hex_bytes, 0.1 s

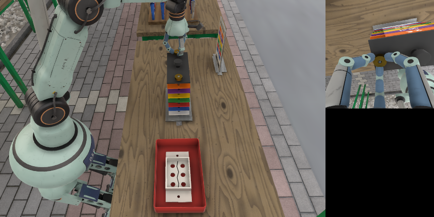R 32 580 869, 0 100 0, -64 0 -77, 24, tips 0 -20 146, 17 10 146, -17 9 145. Base. Camera 823, -4 73 68, 100 5 0

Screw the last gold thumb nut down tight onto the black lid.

800800800800800800F088007DF80D8288198137D9819810800800800
